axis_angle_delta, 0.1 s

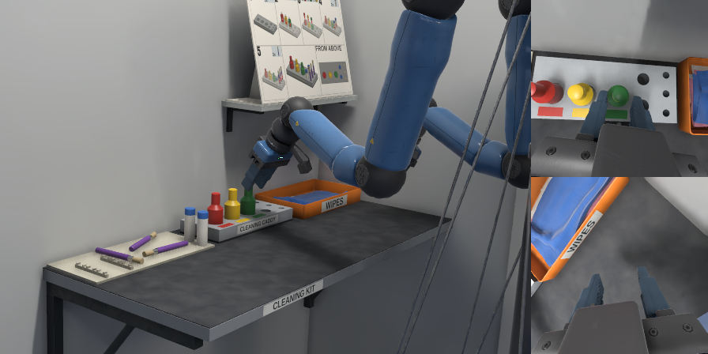R 428 -274 96, 42 0 -91, -52 -82 -24, 50. L 592 60 113, 56 -4 -83, -7 -100 0, 34. Base. Camera -567 1476 517, 61 -77 -21, -78 -63 5

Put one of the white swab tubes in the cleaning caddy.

right position: 0.0 0.0 0.0
left position: -2.3 1.2 1.2; rotation: -0.05 -0.99 0.12 2.1; gripper: 3.9
base: 0.0 0.0 0.0
